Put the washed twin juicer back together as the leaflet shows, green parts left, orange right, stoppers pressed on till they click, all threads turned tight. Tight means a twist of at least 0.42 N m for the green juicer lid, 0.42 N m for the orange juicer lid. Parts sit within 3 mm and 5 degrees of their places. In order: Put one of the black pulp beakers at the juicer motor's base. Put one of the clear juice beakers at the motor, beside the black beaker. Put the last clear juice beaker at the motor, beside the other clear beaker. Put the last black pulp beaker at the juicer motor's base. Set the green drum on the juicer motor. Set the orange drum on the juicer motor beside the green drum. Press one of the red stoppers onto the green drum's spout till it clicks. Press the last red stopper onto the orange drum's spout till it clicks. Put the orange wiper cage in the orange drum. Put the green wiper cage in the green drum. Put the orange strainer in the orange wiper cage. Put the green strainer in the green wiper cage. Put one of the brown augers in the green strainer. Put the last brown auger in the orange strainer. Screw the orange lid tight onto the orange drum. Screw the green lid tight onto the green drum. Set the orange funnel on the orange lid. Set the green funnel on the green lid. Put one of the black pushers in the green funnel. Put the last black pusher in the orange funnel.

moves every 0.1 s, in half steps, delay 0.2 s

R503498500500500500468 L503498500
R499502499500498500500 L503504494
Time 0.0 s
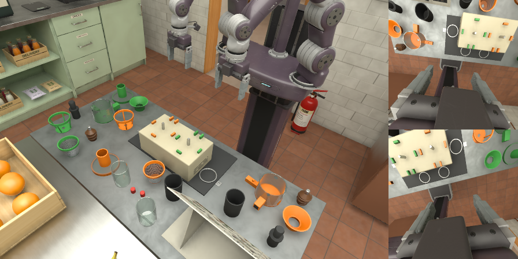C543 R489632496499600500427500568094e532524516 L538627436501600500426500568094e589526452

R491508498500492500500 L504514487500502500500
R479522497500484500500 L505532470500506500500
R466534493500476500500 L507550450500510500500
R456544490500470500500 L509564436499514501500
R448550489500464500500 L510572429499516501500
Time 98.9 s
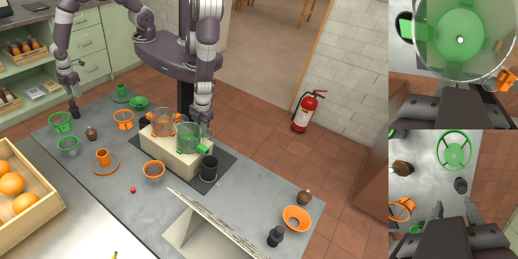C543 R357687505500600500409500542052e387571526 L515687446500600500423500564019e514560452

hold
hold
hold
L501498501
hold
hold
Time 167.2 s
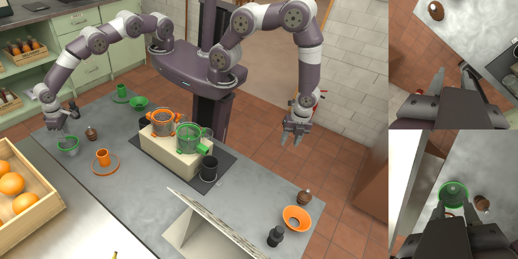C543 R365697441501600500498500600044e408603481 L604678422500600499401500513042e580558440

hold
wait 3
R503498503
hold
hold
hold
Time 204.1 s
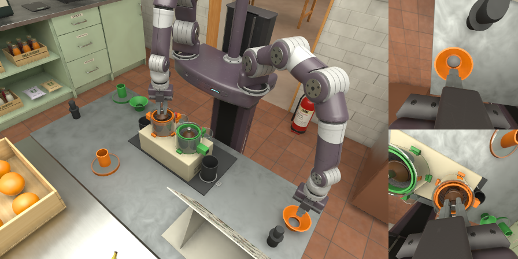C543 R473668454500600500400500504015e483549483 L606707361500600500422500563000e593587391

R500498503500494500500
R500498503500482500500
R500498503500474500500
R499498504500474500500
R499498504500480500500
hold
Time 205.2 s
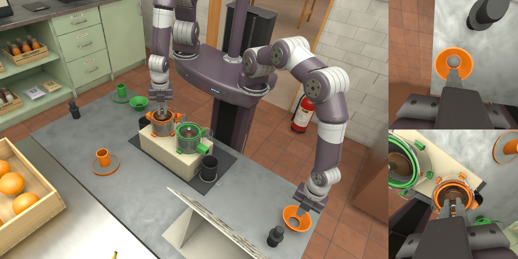C543 R473668454500600500400500495015e482549483 L606707361500600500422500563000e593587391

R499510501
R499508501499502499500
R500508503
R500508503
R500508503
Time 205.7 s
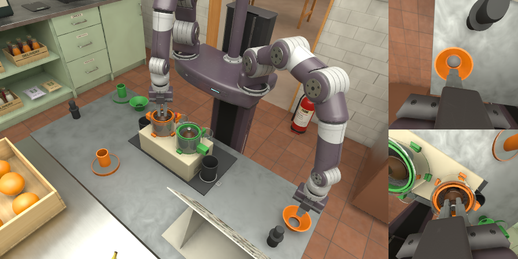C543 R473671454500600500400500498015e482551481 L606707361500600500422500563000e593587391

R500506503
R500498503
hold
hold
hold
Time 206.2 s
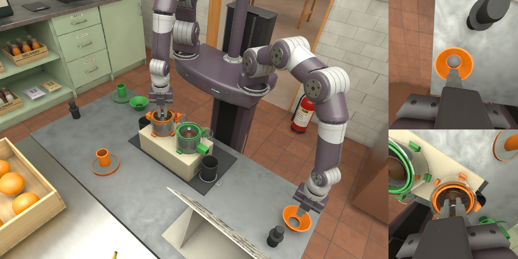C543 R473672454500600499400500498015e482552481 L606707361500600500422500563000e593587391

hold
hold
R500498503500500500517
hold
hold
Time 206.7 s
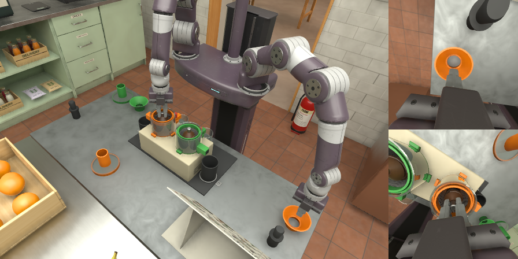C543 R473672454500600499400500498015e482552481 L606707361500600500422500563000e593587391

hold
hold
R499500501
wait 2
R500486503
R497470503
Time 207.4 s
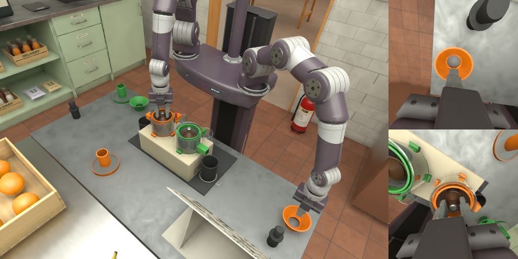C543 R473672454500600500400500498032e482552480 L606707361500600500422500563000e593587391

R492460500
R481458494500500500540
R455474481500500500540
R426490468500502500530
R409500461
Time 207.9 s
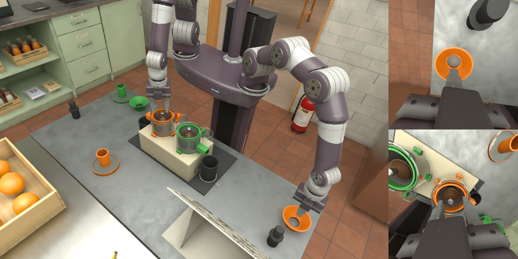C543 R470664453500600499400500498061e482547485 L606707361500600500422500563000e593587391

R403504458
R402508457
R403516458499502501500
R407532459
R412548463500502503500
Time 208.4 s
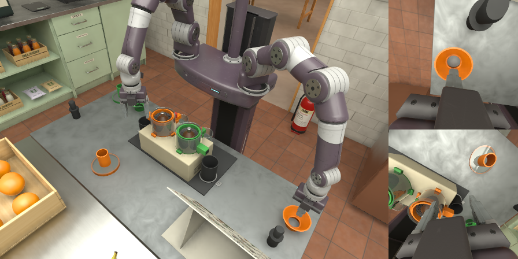C543 R445665441501600500400501499076e470553479 L606707361500600500422500563000e593587391

R416560465500502503500
R420568466499502501500
R426572468
R432576471497502503500
R439572475
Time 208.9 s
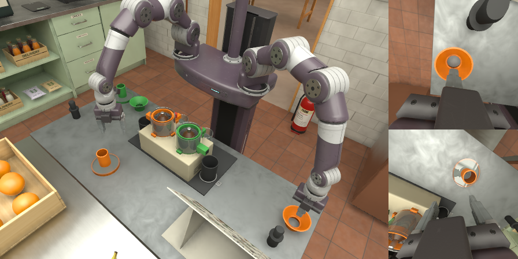C543 R423679431501600501400501501076e455571470 L606707361500600500422500563000e593587391

R451562480
R467544486
R480530493
R489516498
hold
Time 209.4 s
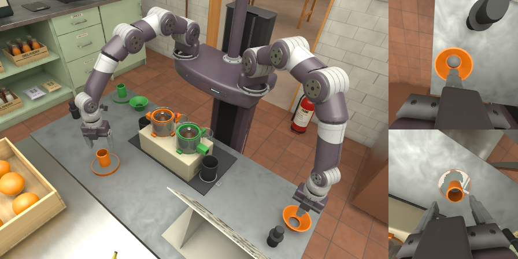C543 R410695425501600500400501501076e446593465 L606707361500600500422500563000e593587391

R497500500
hold
hold
hold
R500512503
R500526500
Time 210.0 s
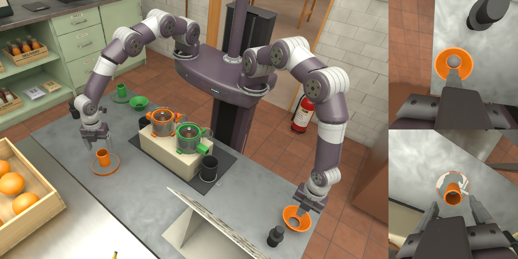C543 R408696425500600500400500501076e445596465 L606707361500600500422500563000e593587391

R500544500
R500554500
R500550503
R500534503
R500516503
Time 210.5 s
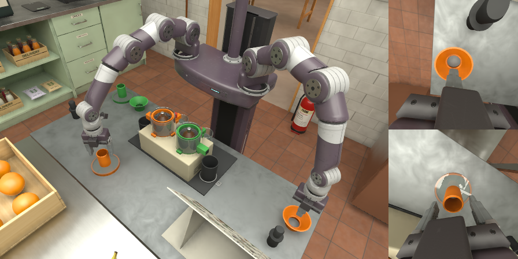C543 R408705424500600500400500501076e444604464 L606707361500600500422500563000e593587391

R500506503
hold
hold
R500500503500500500460
R500500503500500500460
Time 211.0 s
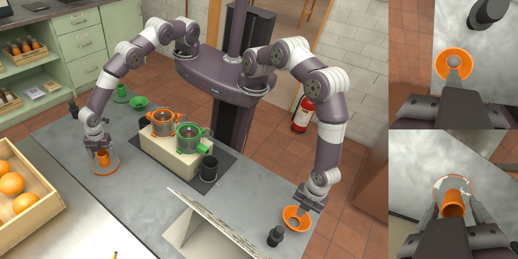C543 R408710424500600500400500501076e444609464 L606707361500600500422500563000e593587391

R500498503500500500460
R502498504500500500490
R500498503500500500490
R500498503500500500490
hold
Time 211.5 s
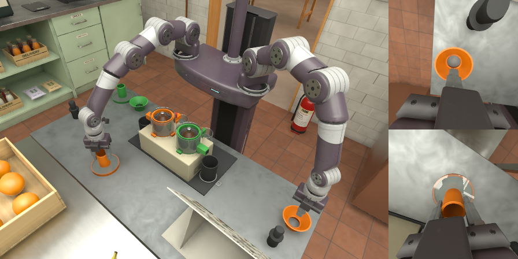C543 R408710424500600500400500501048e444609464 L606707361500600500422500563000e593587391

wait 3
R500484503
R502466504
R507436504500502500500
R516414509
R529400516501504499500
R542398522500506497500
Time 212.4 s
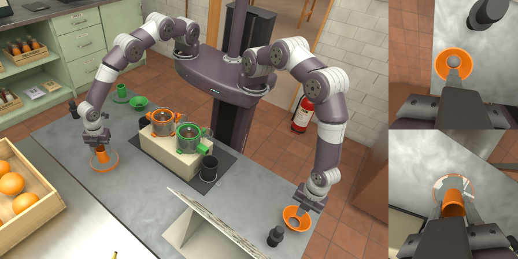C543 R409701425499600500400499502048e445601464 L606707361500600500422500563000e594587391

R551400527501506499500
R557404530501506499500
R561408531501506499500
R567412533503508497500
R571416535503508497500
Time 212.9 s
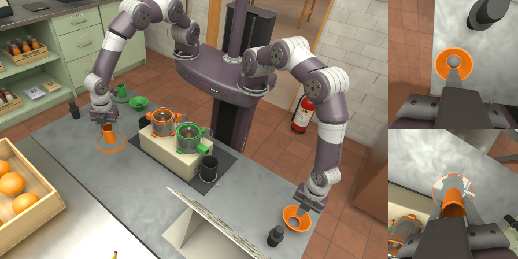C543 R422675430499600499400499507048e453573469 L606707361500600500422500563000e594587391

R574424537501508499500
R581432541501510499500
R589440545503510497500
R593450546503510497500
R596462546500512497500
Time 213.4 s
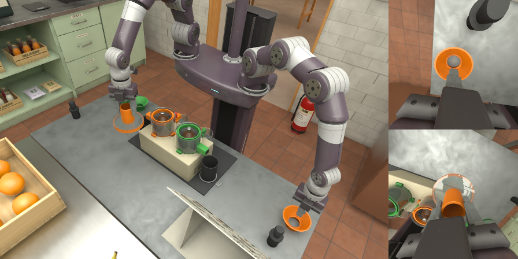C543 R442656440499600499401499515048e468552480 L606707361500600500422500563000e593587391

R597470547500512497500
R593478546501510499500
R577502540501508499500
R558526531501508499500
R533534517
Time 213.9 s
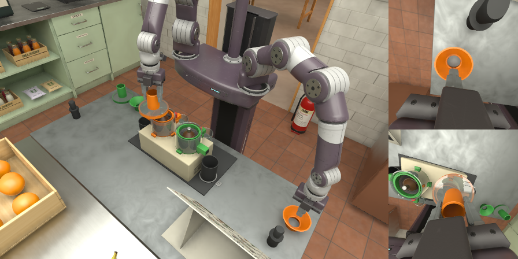C543 R467648451499600499403499525048e484540494 L606707361500600500422500563000e593587391

R512532508
R502520504500500497500
R500508503
hold
hold
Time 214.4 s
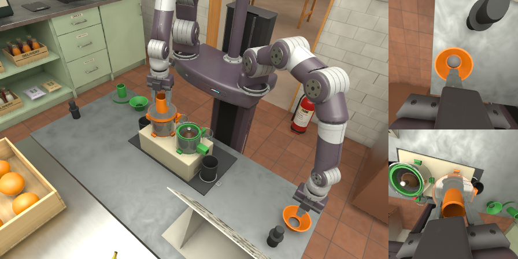C543 R473655454500600500404500528048e486542492 L606707361500600500422500563000e593587391

hold
hold
R499500501
R499506504
R500510506
R500510506
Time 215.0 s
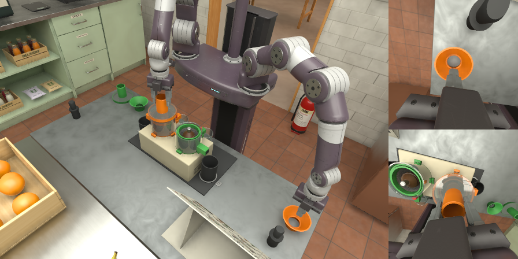C543 R473656454500600500404500527048e486542492 L606707361500600500422500563000e593587391

R499510504
R499510501
R500510503
R500508503
R500508503
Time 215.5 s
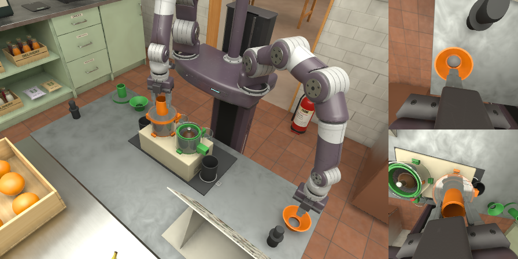C543 R473659454500600500404500527048e485544490 L606707361500600500422500563000e593587391

R499510501
R500510503
R500498503
hold
hold
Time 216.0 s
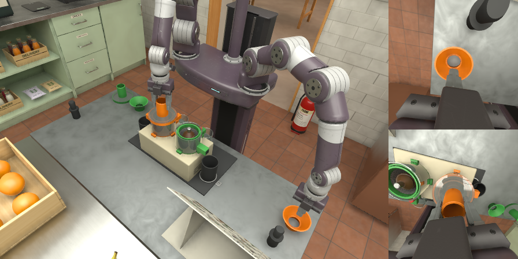C543 R473661454500600500404500528049e484545488 L606706361500600500422500563000e593587391

hold
hold
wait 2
R499500501
hold
hold
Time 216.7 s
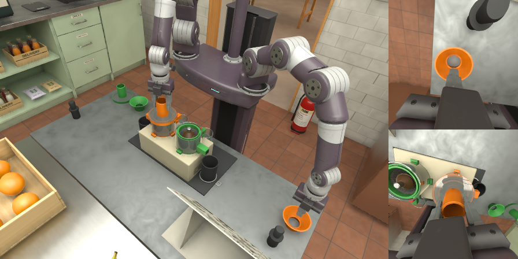C543 R473661454500600500404500527048e485544489 L606707361500600500422500563000e593587391

R499500501501514499500
R499500501501530499500
R500502503501552499500
R500502503500572500500
R500502503500586500500
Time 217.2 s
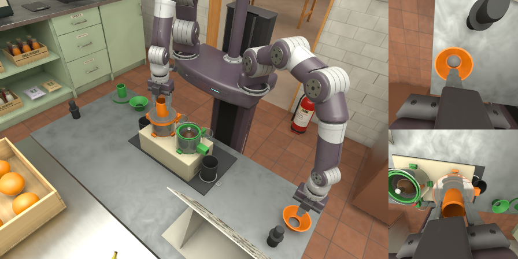C543 R473661454500600500409500542049e484544488 L606707361500600500422500563000e593587391

R499502501503592500500
R499502501503590500500
R500502503501586501500
R499502504501576501500
R499502504503564500500
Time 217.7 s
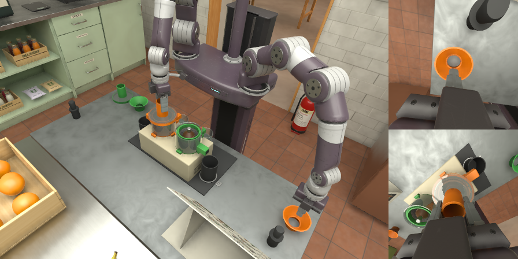C543 R473661454500600500467500595049e484545488 L606707361500600500422500563000e593587391

R500502503503548500500
R500502503501536501500
R500502503501526501500
R500502503503520500500
R500502503501516499500
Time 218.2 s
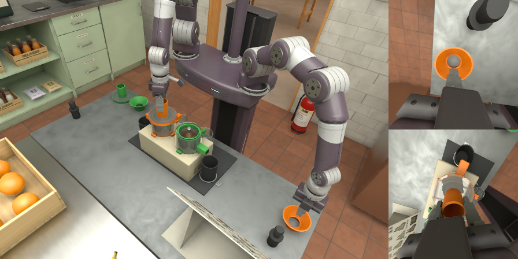C543 R473661454500600500514500599048e484545488 L606707361500600500422500563000e593587391

R500502503500512500500
R500502503501510501500
hold
hold
R500502503503506500500
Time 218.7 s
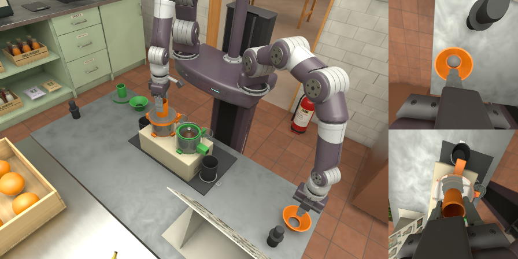C543 R473661454501600499524500597048e484545488 L606707361500600500422500563000e593587391

hold
hold
R500502503500504500500
R500502503500506500500
hold
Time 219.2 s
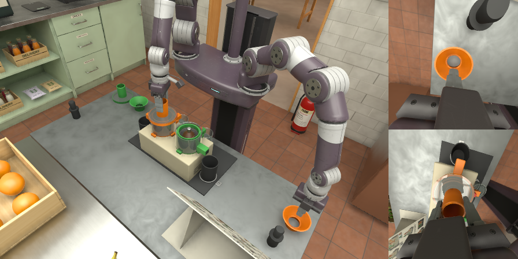C543 R473661454500600500526500597048e484545488 L606707361500600500422500563000e593587391

R500500503503504500500
R500500503503506500500
hold
R500502503501508501500
R500502503501510501500
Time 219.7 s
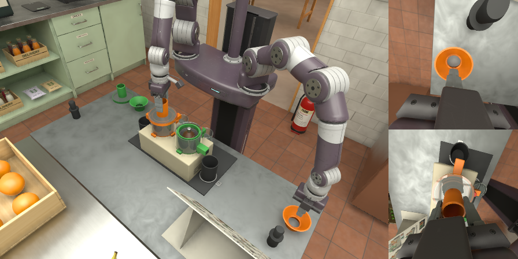C543 R473661454501600499529500596048e484545488 L606707361500600500422500563000e593587391

R500502503501510499500
R500502503501510499500
R500500503503512500500
R500500503501512501500
R499498501500498500500
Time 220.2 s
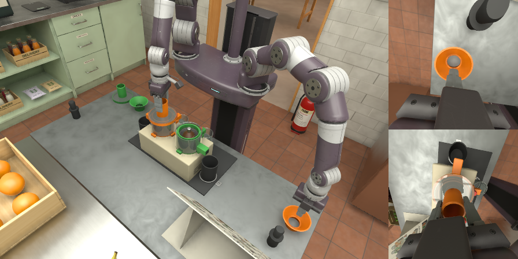C543 R473661454501600499534500594048e484545488 L606707361500600500422500563000e593587391

hold
R500498503
hold
hold
R500498503500500500518
hold
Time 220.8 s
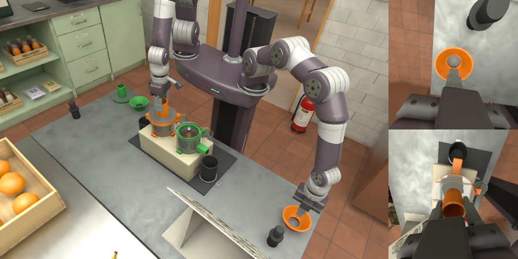C543 R473661454501600499534501594048e484544488 L606707361500600500422500563000e593587391

hold
hold
hold
hold
R500486503500500500510
R500468503
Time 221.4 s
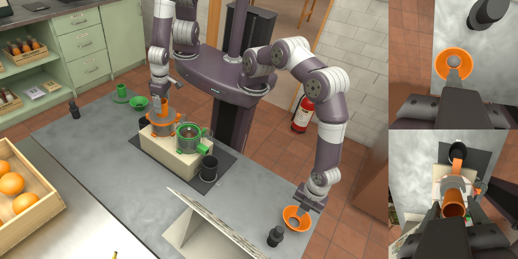C543 R473661454501600499534501594066e484544488 L606707361500600500422500563000e593587391

R497448506
R493440510
R479456529500498500500
R462480554501496499500
R446496575503494500500
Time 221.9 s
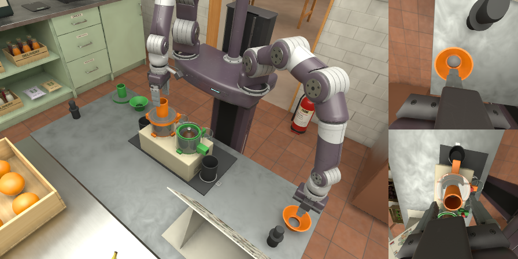C543 R472650455500600499534501594076e486539495 L606707361500600500422500563000e593587391

R435502587501494501500
R433502593501494501500
R433502595501494501500
R433502595501494501500
R433504595501492501500
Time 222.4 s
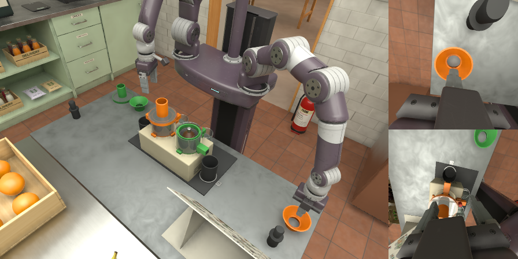C543 R457649476501600499529501596076e483537506 L606707361500600500422500563000e593587391

R431504594503492503500
R430502596503494503500
R430502596503494503500
R431506597503492503500
R433512595503492503500
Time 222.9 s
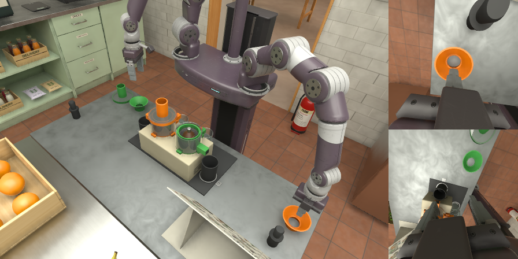C543 R439650501501600498523501597076e477537514 L606707361500600500422500563000e593587391

R434520594504494501500
R437534591504494501500
R439550585503494503500
R443564581503494503500
R446572575
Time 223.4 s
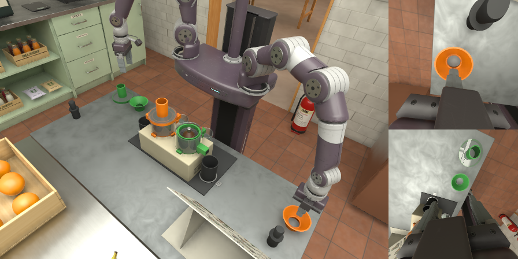C543 R422656524501600499517501599076e463541522 L606707361500600500422500563000e593587391

R451578569501496501500
R455584565501494501500
R458588562
R461588559503496503500
R467584551
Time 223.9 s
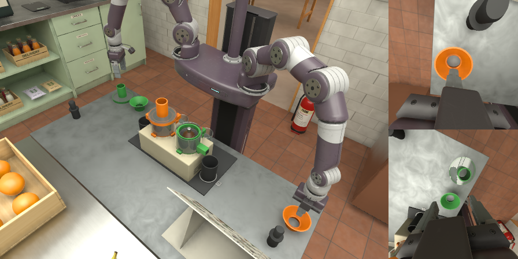C543 R409676543501600499512501599076e444558533 L606706361500600500422500563000e593587391

R472574542500496503500
R480554531
R488536519
R495518509
R499508504
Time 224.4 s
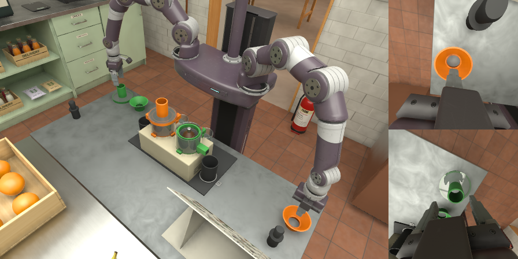C543 R401695554501600499510501600076e433576542 L606706361500600500422500563000e593587391

hold
hold
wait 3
R501500499
hold
hold
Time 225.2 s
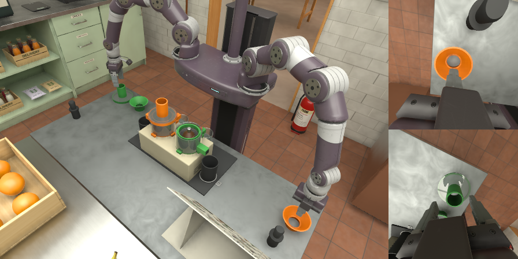C543 R400696554500600500510500600076e432579543 L606706361500600500422500563000e593587391

hold
R506510503
R507526504
R507544504
R506554503
R504550501
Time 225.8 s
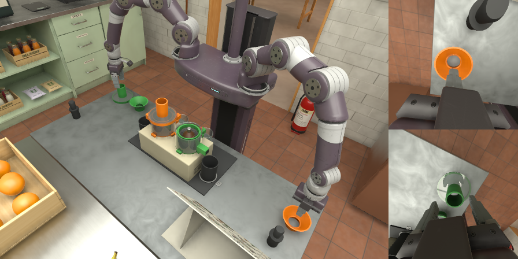C543 R401699554500600500509500600076e432581544 L606706361500600500422500563000e593587391

R501534501
R501516501501500501500
R501506501
hold
R500500500
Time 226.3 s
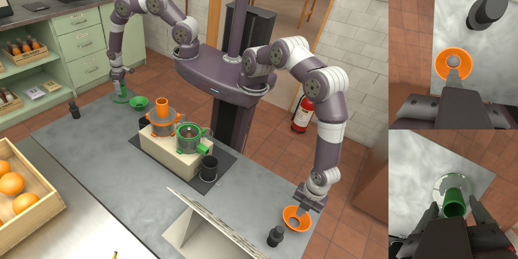C543 R402710555500600500510500600076e429590545 L606706361500600500422500563000e593587391

R500500500500500500460
R500500500500500500460
R501498501500500500460
R501498501500500500490
R500498500500500500490
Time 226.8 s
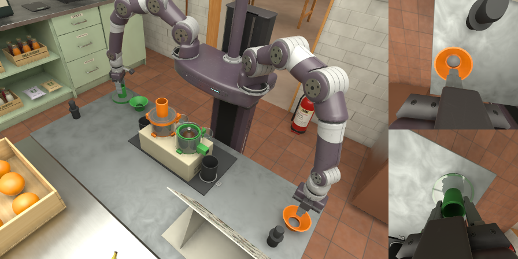C543 R402710554500600500509500600049e429590545 L606706361500600500422500563000e593587391

R500498500500500500490
hold
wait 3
R503484500
R504466496500498500500
R509442484500494500500
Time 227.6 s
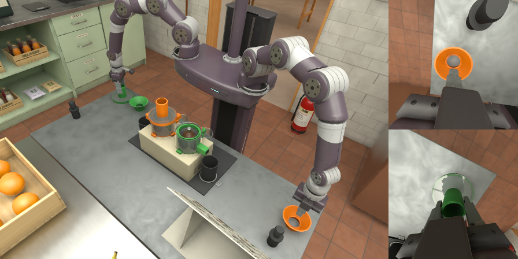C543 R402710554500600500509500600050e429590544 L606706361500600500422500563000e593587391

R517420469500492500500
R523406459499488499500
R527404452499486499500
R528406448499486499500
R531408445499484499500
